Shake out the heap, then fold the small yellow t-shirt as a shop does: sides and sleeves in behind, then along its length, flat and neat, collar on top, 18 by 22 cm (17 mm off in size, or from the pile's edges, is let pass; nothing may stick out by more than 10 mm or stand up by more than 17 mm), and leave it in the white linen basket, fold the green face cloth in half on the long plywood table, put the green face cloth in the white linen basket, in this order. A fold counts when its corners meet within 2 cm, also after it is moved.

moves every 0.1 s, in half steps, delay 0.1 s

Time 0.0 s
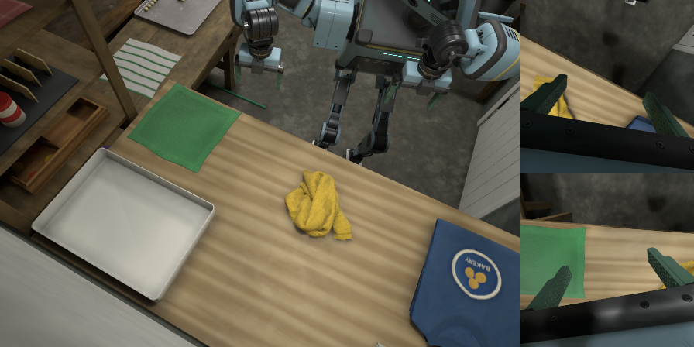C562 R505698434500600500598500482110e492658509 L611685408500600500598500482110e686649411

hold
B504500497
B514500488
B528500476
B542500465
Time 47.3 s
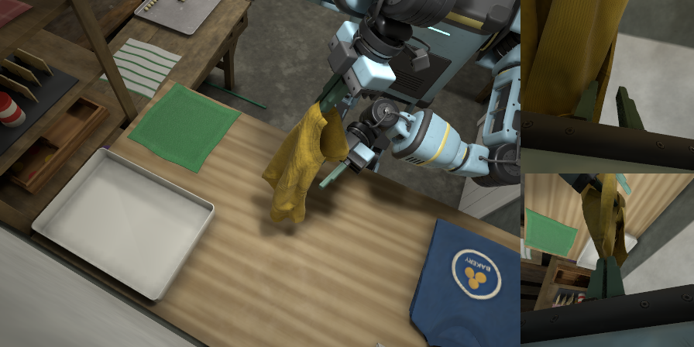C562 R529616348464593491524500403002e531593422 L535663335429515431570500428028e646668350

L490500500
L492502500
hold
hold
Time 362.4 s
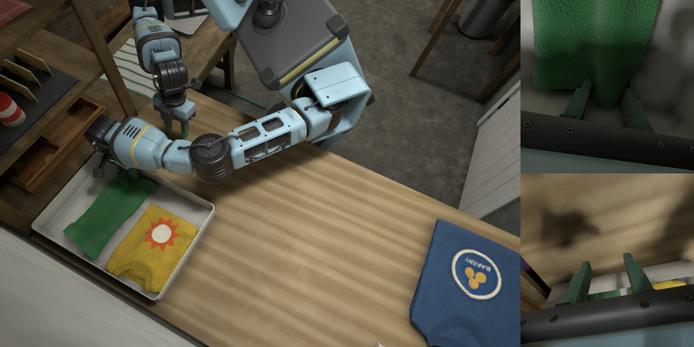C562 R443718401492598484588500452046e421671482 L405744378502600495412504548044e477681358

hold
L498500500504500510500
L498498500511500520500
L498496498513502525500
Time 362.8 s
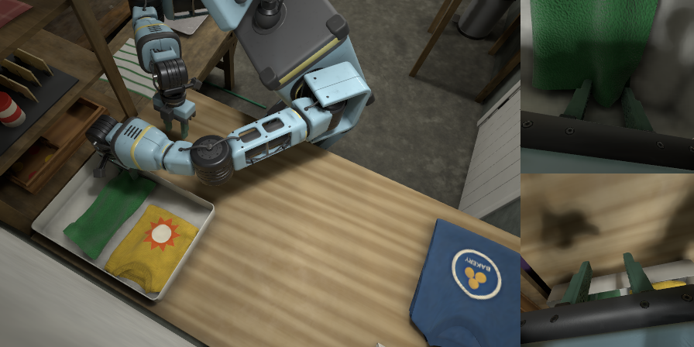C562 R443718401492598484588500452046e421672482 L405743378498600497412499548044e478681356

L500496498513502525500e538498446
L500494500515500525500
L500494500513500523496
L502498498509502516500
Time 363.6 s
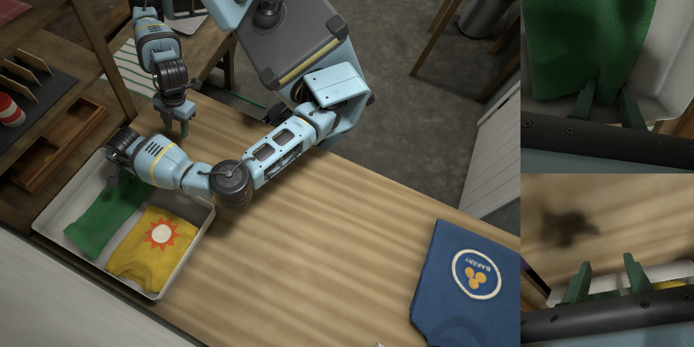C562 R443718401492598484588500452046e421672482 L406742378474596511417472548029e490682341

L506502496502500502497
L504504498498500494500
L502506500491500484497
L502506500489498480500
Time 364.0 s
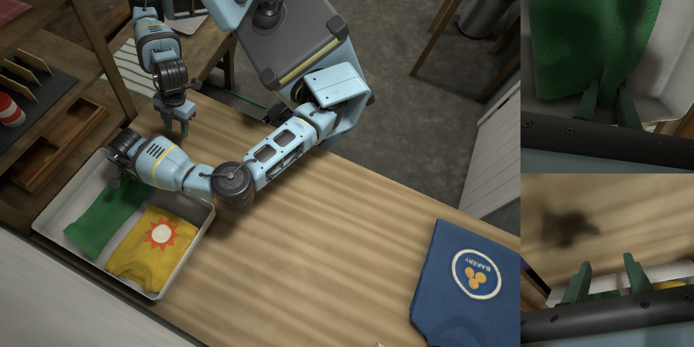C562 R443718401492598484588500452046e421672482 L407742377476596510416474548023e491682340

L502508500489498480500
L502508500489500480500
L500508500489500480500
L500508500491498482500
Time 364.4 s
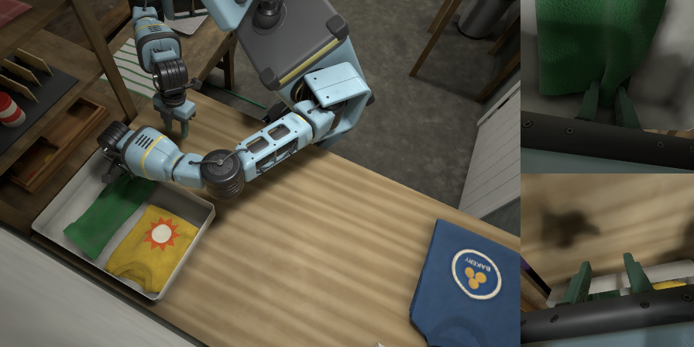C562 R443718401492598484588500452046e421672482 L407743377490599502413490549023e484680347

L500508500491500484500
L500506500494500490500
L500506500
hold
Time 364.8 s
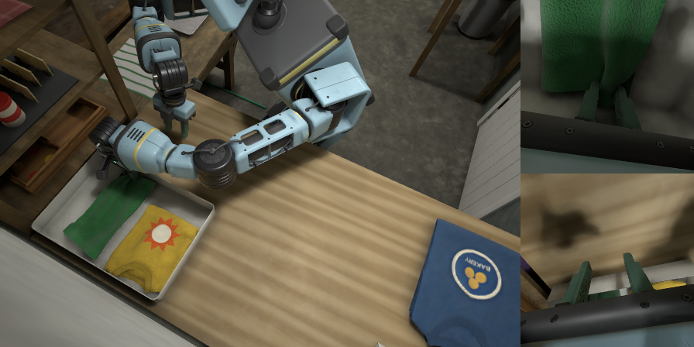C562 R443718401492598484588500452046e421672482 L407743377499600496412501548023e480680353

hold
L498506500500500498505
L496506500500500498510
L496506502
L496504502500500500504
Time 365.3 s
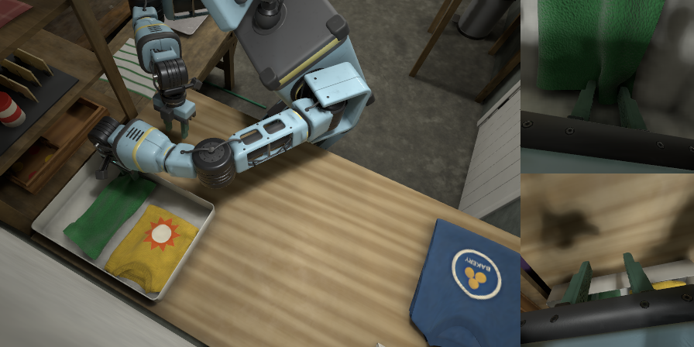C562 R443718401492598484588500452046e421672482 L407744377500600496412502548033e479680355

L494504502
L494504502500500500505
L494504504
L494504504
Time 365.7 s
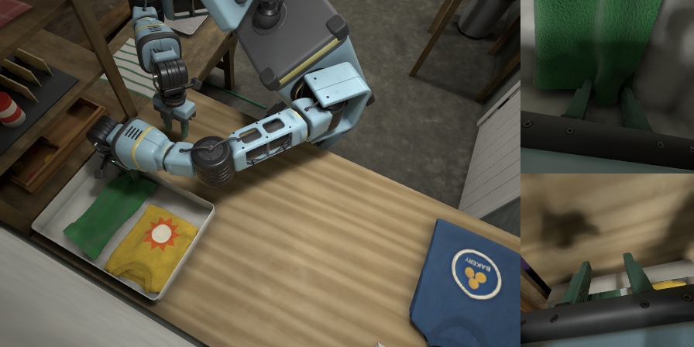C562 R443718401492598484588500452046e421672482 L406744378500600496412502548042e478681356

hold
hold
hold
L498494500502502502500
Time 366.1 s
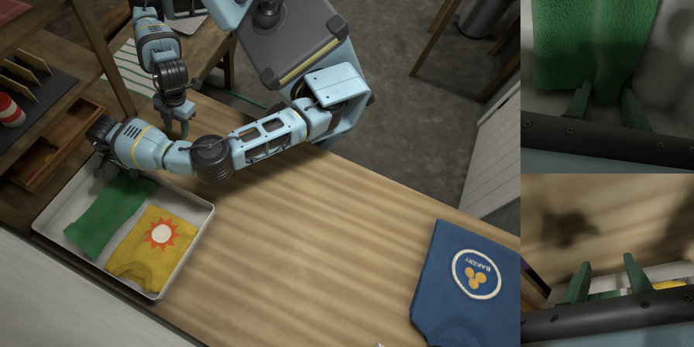C562 R443718401492598484588500452046e421672482 L405744378500600496412503548042e478681357

L498484500502504502500
L500476498502506502500
L500474498
L500474498500504502500e506482494
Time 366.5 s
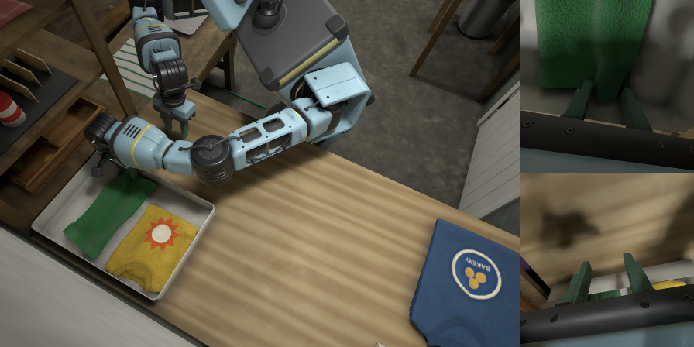C562 R443718401492598484588500452046e421672482 L405740378500600497414501551042e478679356

L500478498500506502495e506482494
L500486490500510502500e506490492
L497496482502512502496e504500492
L497500478502512500500e504500494
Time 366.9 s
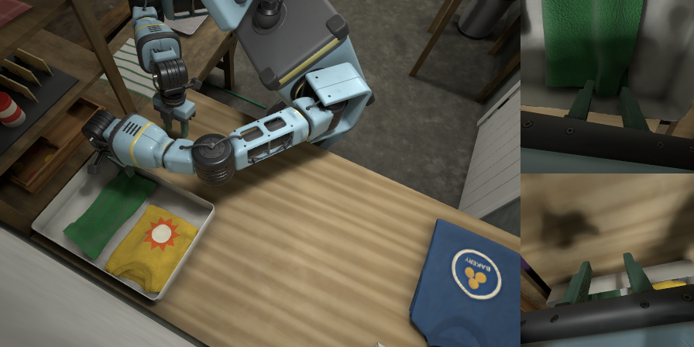C562 R443718401492598484588500452046e421672482 L405736377498600497417500556033e479676355

L497500478500514500495
L497500480500514500500
L497500480500514502500
L499510488
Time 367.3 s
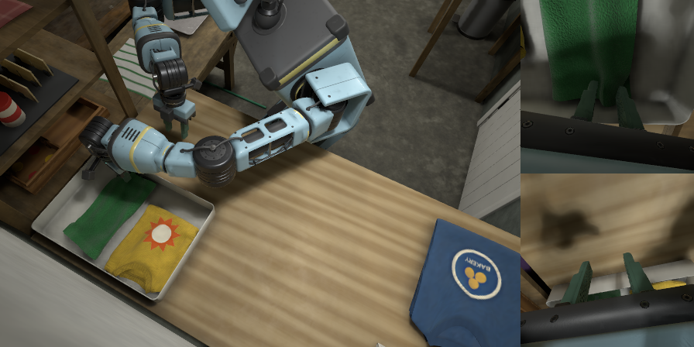C562 R443718401492598484588500452046e421672482 L405736372498600498423500564028e480676353

L500516496500502500500
L500520500
L500518500
L500516500
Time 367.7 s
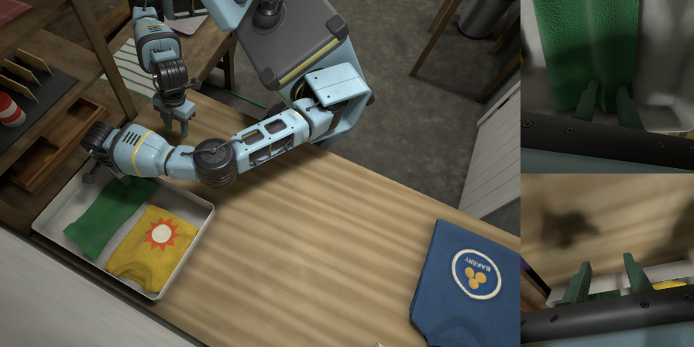C562 R443718401492598484588500452046e421672482 L404739371497600498424499566028e480678353

L500514500
L500512500
L500510500
L500510500
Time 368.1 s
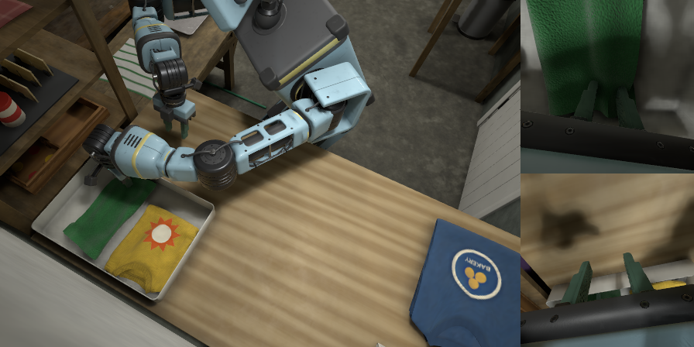C562 R443718401492598484588500452046e421672482 L405742371497600498424499565028e480680353

L500510500500500500505
L498508502
L496506502500500500505
L496506504
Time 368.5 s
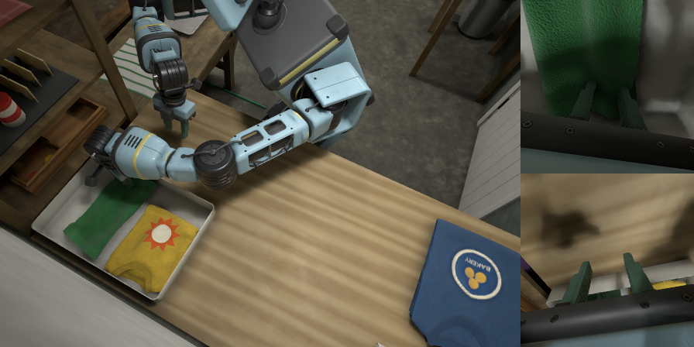C562 R443718401492598484588500452046e421672482 L404743371497600498424499565037e480681353

L496506504500500500506
L494506506
L494506506500500500505
L494506506
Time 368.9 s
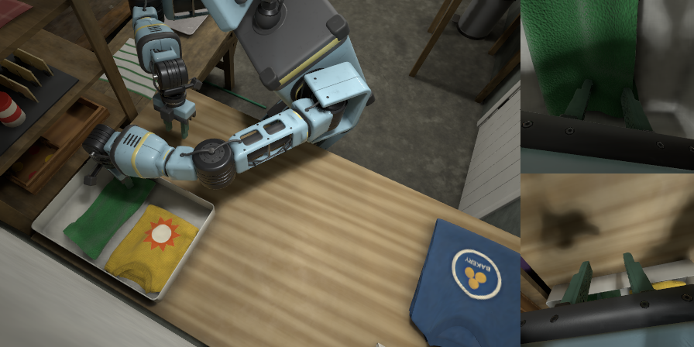C562 R443718401492598484588500452046e421672482 L403743372497600498424499565047e479681354

L496506504
hold
hold
hold
L500500502
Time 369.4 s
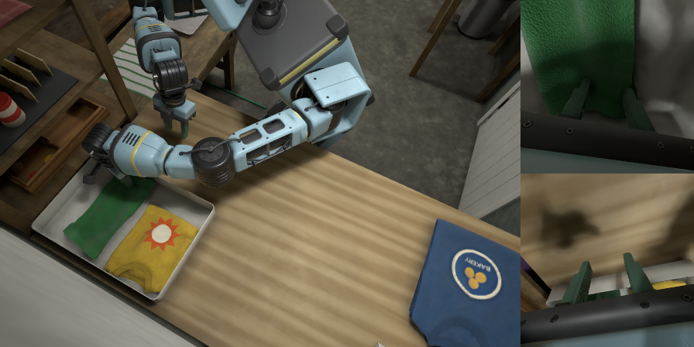C562 R443718401492598484588500452046e421672482 L403743372497600497424499565047e478681355

L500496502
L500490502
L498486502
L496482506500496500500
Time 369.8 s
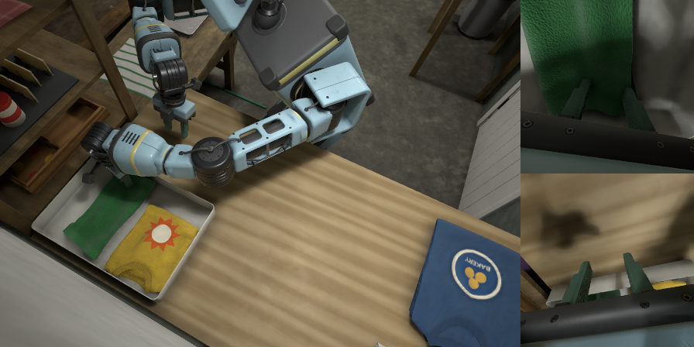C562 R443718401492598484588500452046e421672482 L403742373497600498424499565048e479680355

L495480512500490498500
L491478518500488498500
L487480525500488500500
L487482525500488500500
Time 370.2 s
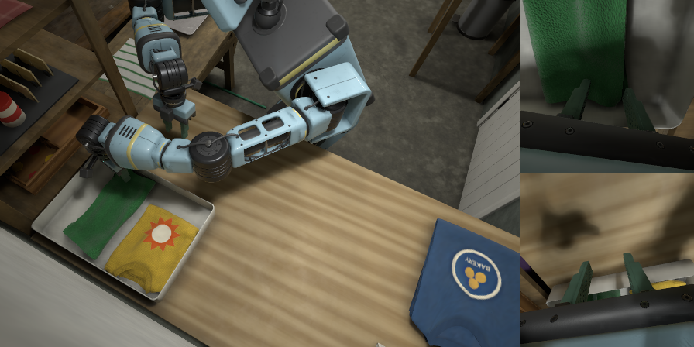C562 R443718401492598484588500452046e421672482 L401738376498600497420500560048e477679358

L491484520500488500500
L494490510500492500500
L498498504
hold
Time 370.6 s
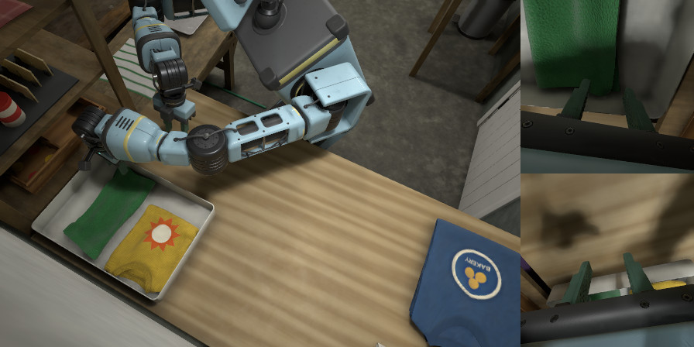C562 R443718401492598484588500452046e421672482 L399735379498600497416500554048e475677362

hold
L506502500502498498493
L514502499504496496486e508492490
L516504499506494496500e509494486
L516504501506494498492
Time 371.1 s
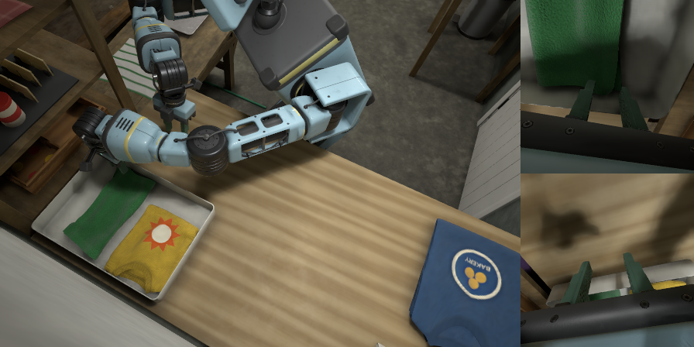C562 R443718401492598484588500452046e421671482 L401735379500600499415500553034e475677361

L516506503506494498500
L516502501504494498500
L510506502502496498500
L504512500
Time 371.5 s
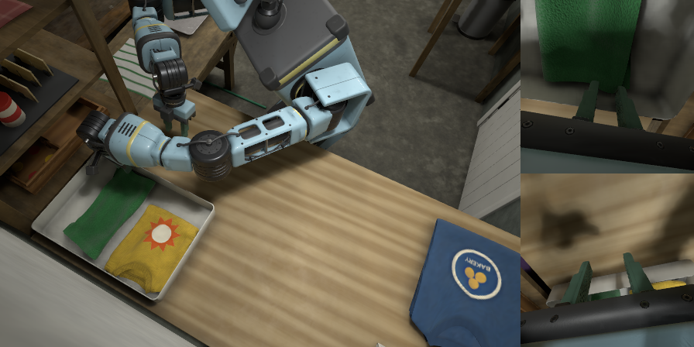C562 R443718401492598484588500452046e421672482 L404736379501600502413500549026e477677357

L502514500
L502514500
L502512500
L502512500
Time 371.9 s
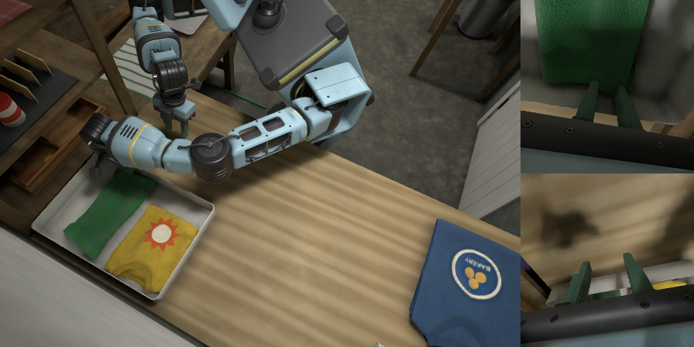C562 R443718401492598484588500452046e421672482 L405739380502600503413500549026e478679357

L502512498
L502512498
L502510498
L504510500
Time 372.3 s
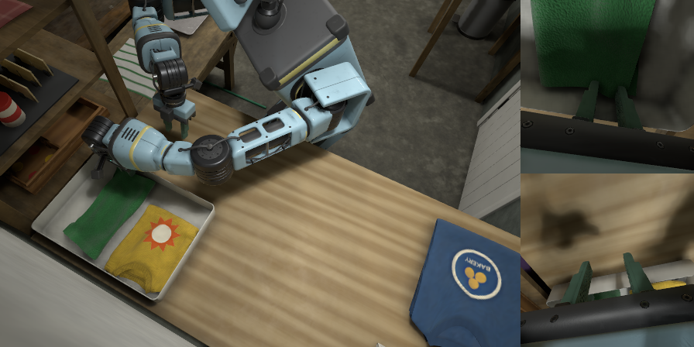C562 R443718401492598484588500452046e421672482 L405741379502600503413500549026e478680356

L504512500
L502512498
L502508498
L502506500500500500505
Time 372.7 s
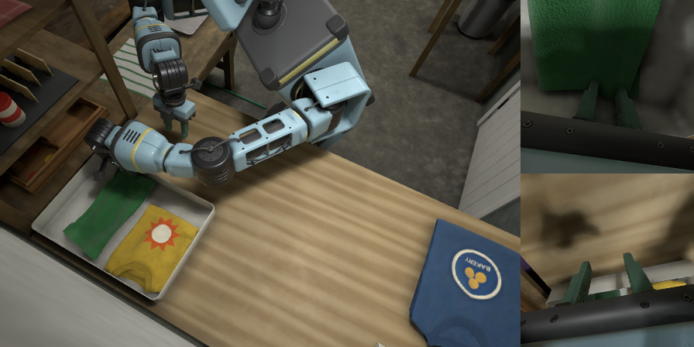C562 R443718401492598484588500452046e421672482 L406743379501600503413500549026e478681356

L500506500
L496506500500500498505
L496506502
L496506502500500500505
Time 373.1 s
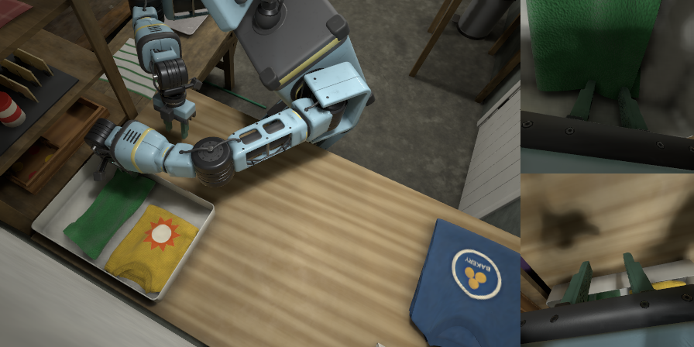C562 R443718401492598484588500452046e421672482 L406743379501600503413500549035e478681356

L494506502
L494506502
hold
hold
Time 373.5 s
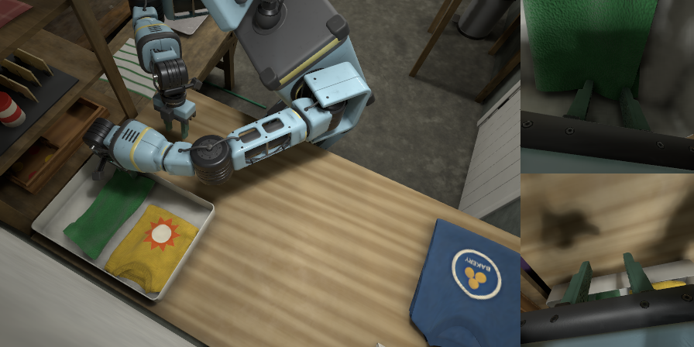C562 R444718401492598484588500452046e421672482 L405743379501600503413500549039e477681357

hold
L500500502
L500494502
L500490500
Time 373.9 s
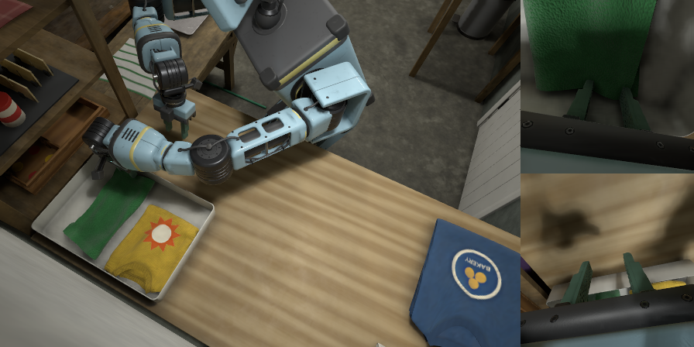C562 R443718401492598484588500452046e421672482 L405743380501600502413500549039e477681357

L498486500500500500503
L494482500
L490480500496502502504
L484480499494504502500
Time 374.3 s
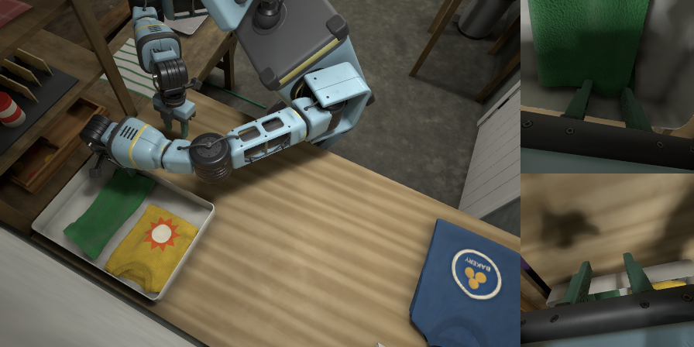C562 R443718401492598484588500452046e421672482 L404740380501600502413500549044e477680358

L480480499494504502500
L480482501494504504500
L484484501
L492490500498502502500
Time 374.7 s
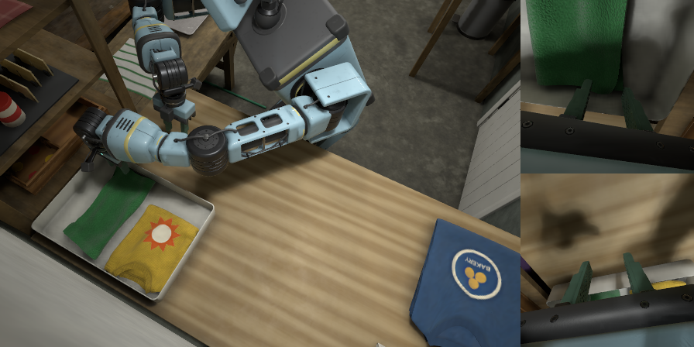C562 R443718401492598484588500452046e421672482 L400736380499600498414500551044e475678362

L496496500498500500503
hold
hold
hold
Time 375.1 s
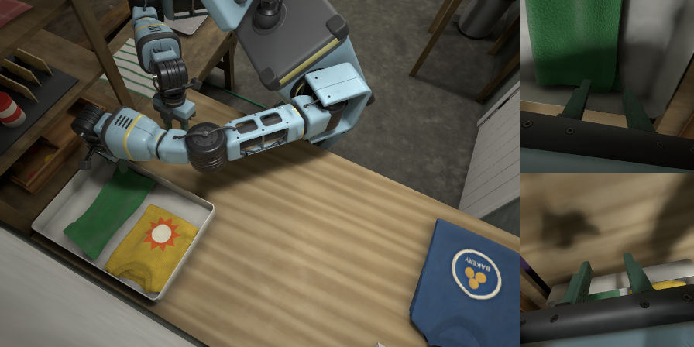C562 R443718401492598484588500452046e421672482 L399735380499600497414500551047e474677363

hold
L502512502500498498491
L504522504500496496483
L506528504500496496500
L506526504500496496500
L504520502
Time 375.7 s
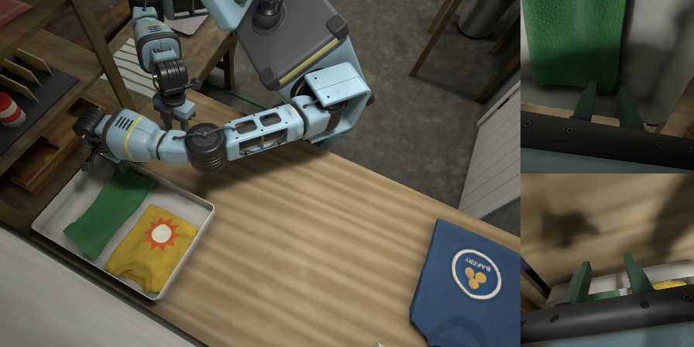C562 R443718401492598484588500452046e421672482 L400739380501600497413502549030e474679364

L500512502
L500510500
L500512500e500498502
L500512500
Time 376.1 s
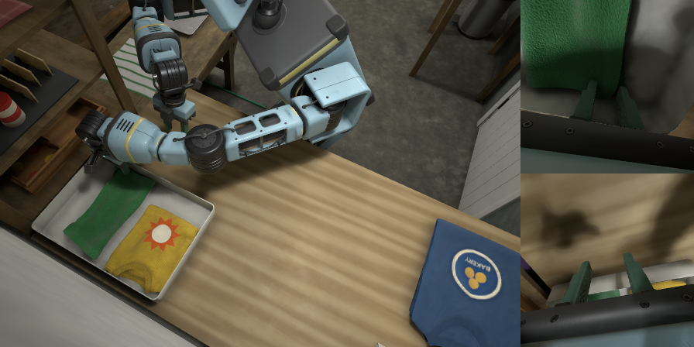C562 R443718401492598484588500452046e421672482 L400742381502600497413503549030e474681365

L500508500500500500496
L502508500
L504504498500500498492
L504504498
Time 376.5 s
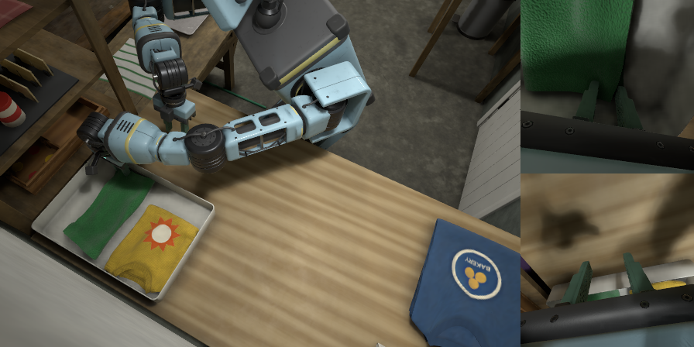C562 R443718401492598484588500452046e421671482 L400743381502600497413503548026e474681365

L504504498500500498495
L506504498
L506504498500500498495
L506504496
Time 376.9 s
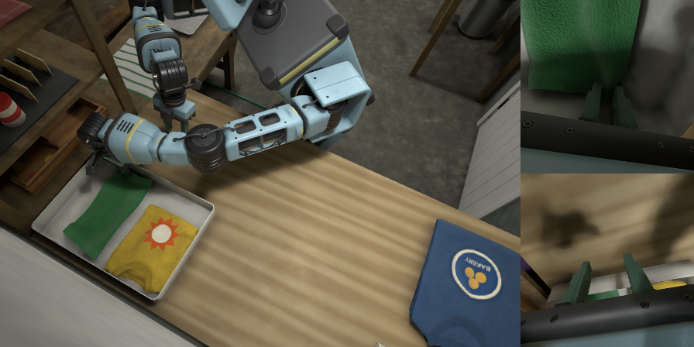C562 R443718401492598484588500452046e421671482 L401743380503600496413504549018e474681365

L506504496500500498494
L506504496
L504504498500500500495
L504504498500500500495
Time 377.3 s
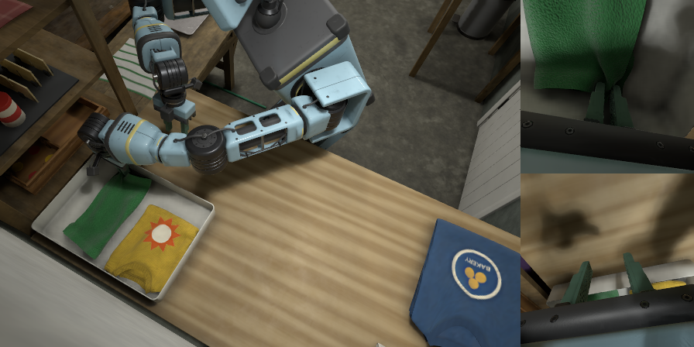C562 R443718401492598484588500452046e421671482 L402743380504600496413505548010e474681364

L504504498
hold
L502502498
L500496498500500500490
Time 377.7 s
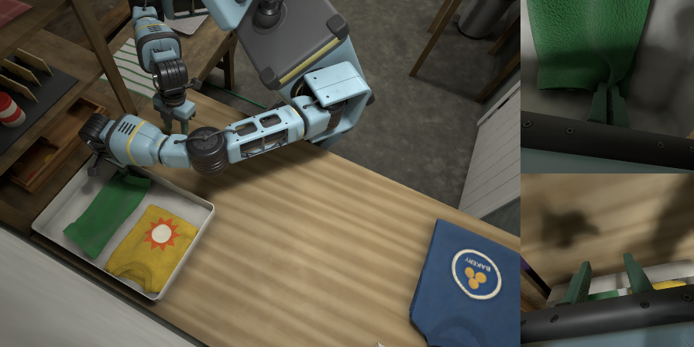C562 R443718401492598484588500452046e421671482 L403743379503600496413505548004e475681363

L500488498500500504500
L500482496
L500480496500500504500
L500480498500500506500
